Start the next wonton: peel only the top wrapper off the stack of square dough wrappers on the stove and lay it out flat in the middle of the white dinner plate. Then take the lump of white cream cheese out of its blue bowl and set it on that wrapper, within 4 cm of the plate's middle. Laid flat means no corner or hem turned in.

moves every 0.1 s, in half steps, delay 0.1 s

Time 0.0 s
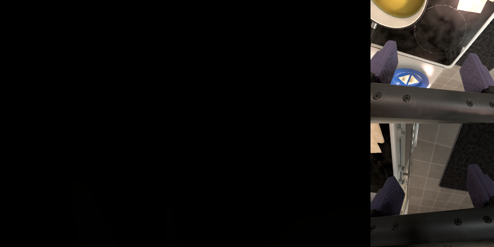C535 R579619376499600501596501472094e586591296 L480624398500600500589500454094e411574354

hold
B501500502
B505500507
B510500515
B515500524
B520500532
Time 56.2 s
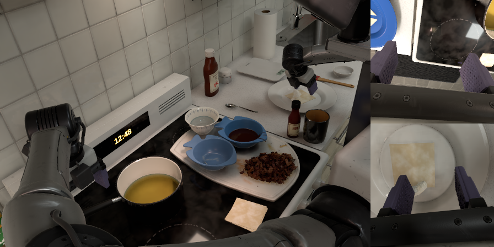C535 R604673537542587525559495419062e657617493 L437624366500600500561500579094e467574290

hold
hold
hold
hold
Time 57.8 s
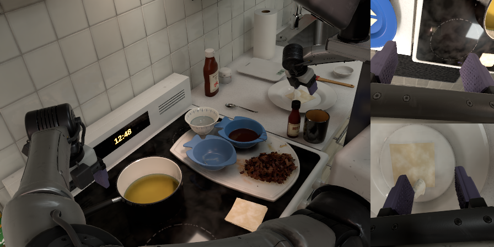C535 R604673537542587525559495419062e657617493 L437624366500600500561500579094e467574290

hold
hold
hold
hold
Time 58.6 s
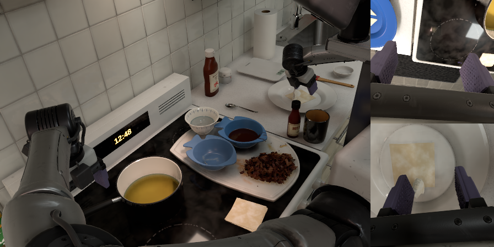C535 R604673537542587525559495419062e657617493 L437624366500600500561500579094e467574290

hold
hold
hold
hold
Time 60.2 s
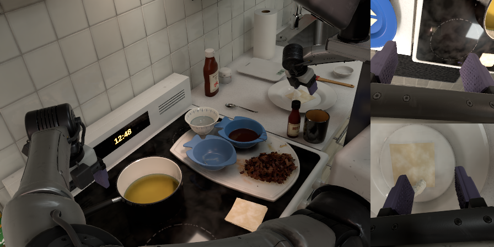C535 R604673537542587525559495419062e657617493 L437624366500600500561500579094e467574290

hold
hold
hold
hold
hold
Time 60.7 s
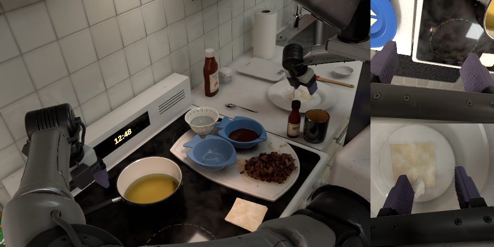C535 R604673537542587525559495419062e657617493 L437624366500600500561500579094e467574290

hold
hold
hold
hold
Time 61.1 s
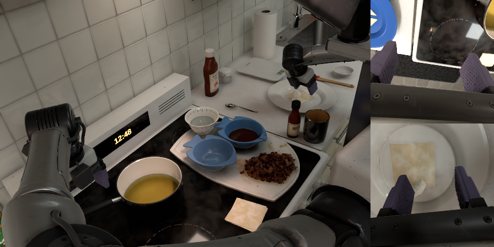C535 R604673537542587525559495419062e657617493 L437624366500600500561500579094e467574290

hold
hold
hold
hold
hold
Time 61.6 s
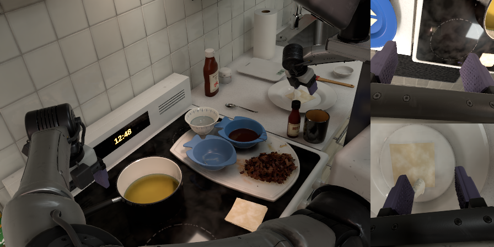C535 R604673537542587525559495419062e657617493 L437624366500600500561500579094e467574290

hold
R504502508503498507490
R510504514505494511500
R513508516505494513500
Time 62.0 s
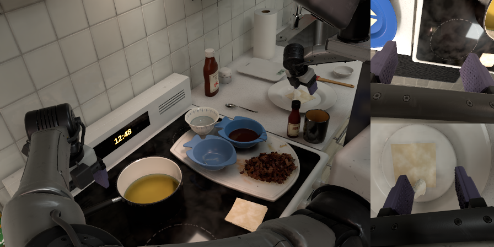C535 R604673538538588527560498420062e659617492 L437624366500600500561500579094e467574290

R511508515504494515500
R510508517506492516500
R511508515509490518500
R510510514511490520500
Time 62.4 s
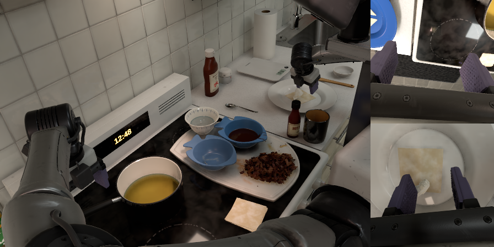C535 R607675542526591533564509424052e666618490 L437624366500600500561500579094e467574290

R511510512511492520500
R507510512513492521500
R504508508513492521500
R504508505514492519500
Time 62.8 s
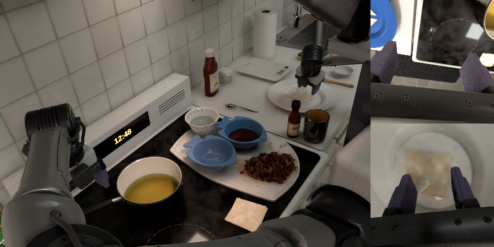C535 R608677544511590542566524429052e673620486 L437624366500600500561500579094e467574290

R502508504514490519500
R501508503514490519500
R501506503514492519500
R499506502516494518500
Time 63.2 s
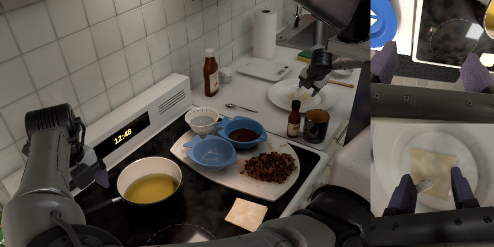C535 R608679545497586550566540436052e680621483 L437624366500600500561500579094e467574290

R499506502516494518500
R499506502516492518500
R499506504516492518500
R499506504515492517500
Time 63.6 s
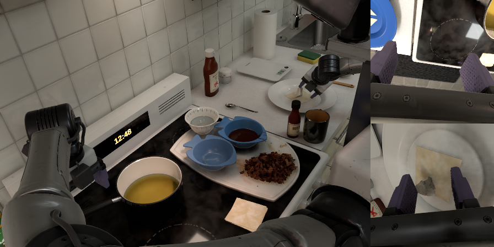C535 R608680545483578560563555445052e685622479 L437624366500600500561500579094e467574290

R498506503513494516500
R499502502509496511500
hold
hold
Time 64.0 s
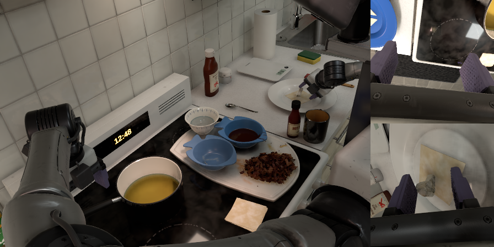C535 R608680546475573564560564451052e687623478 L437624366500600500561500579094e467574290

hold
hold
hold
R498488503500500500497
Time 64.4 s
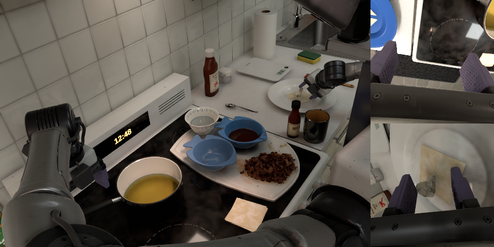C535 R608680546475573564560564451052e687623478 L437624366500600500561500579094e467574290

R497478505
R498474506
R501480506500500500496
R505486503
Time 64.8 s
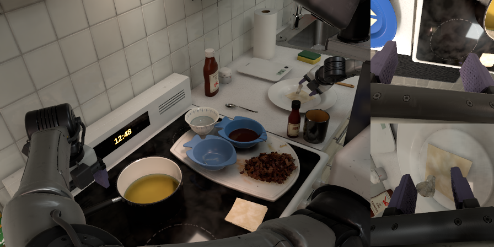C535 R608676547475573564560564451048e688622478 L437624366500600500561500579094e467574290

R509492501500500500497
R511496498
R513500495500500500497
R516500491
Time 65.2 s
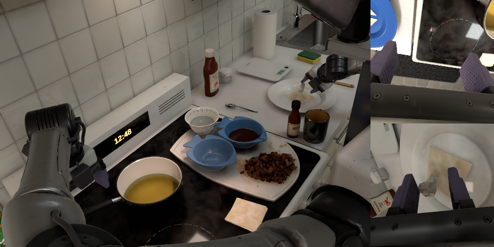C535 R609675547475573564560564451042e689622477 L437624366500600500561500579094e467574290

R516502491500500500497
R515502493
R511502495500500500497
hold
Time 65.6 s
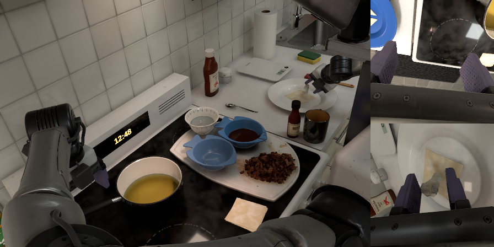C535 R612675545475572564560564451036e691621475 L437624366500600500561500579094e467574290

R501500498500500500497
hold
R500500500500500500497
hold
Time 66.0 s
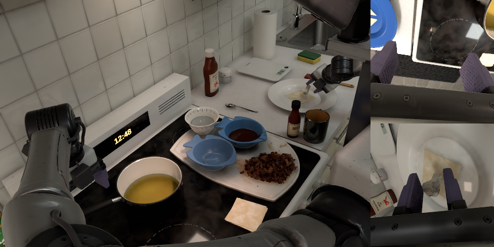C535 R613675545475572564560564451030e692621474 L437624366500600500561500579094e467574290

R500500500500500500497
hold
R500500500500500500497
hold
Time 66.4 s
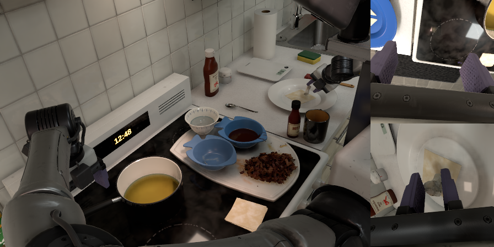C535 R613675545475572564560564451024e692621474 L437624366500600500561500579094e467574290

R500500500500500500497
hold
R500500500500500500497
hold
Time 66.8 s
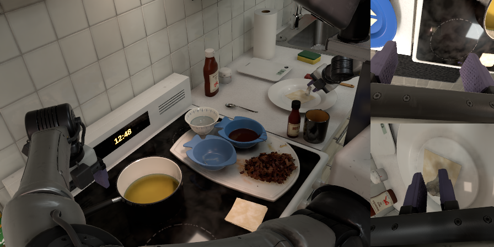C535 R613675545475572564560564451018e692621474 L437624366500600500561500579094e467574290

R500500500500500500497
hold
R500500500500500500497
hold
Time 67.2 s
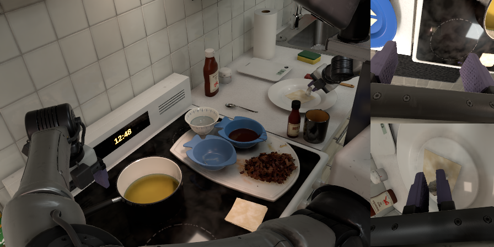C535 R613675545475572564560564451012e692621474 L437624366500600500561500579094e467574290

R500500500500500500497
hold
R500500500500500500497
hold
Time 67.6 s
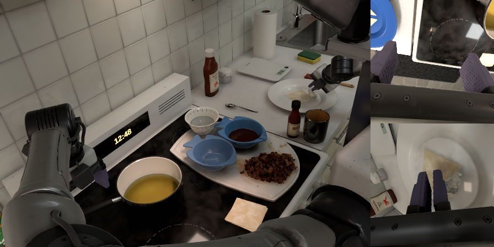C535 R613675545475572564560564451000e692621474 L437624366500600500561500579094e467574290

R500500500500500500508
hold
hold
hold
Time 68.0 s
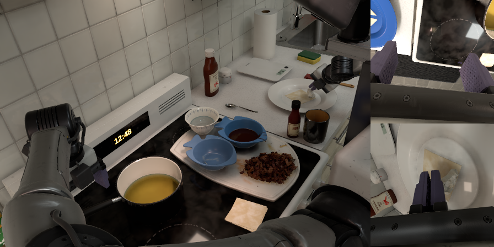C535 R613675545475572564560564451006e692621474 L437624366500600500561500579094e467574290

hold
hold
hold
hold
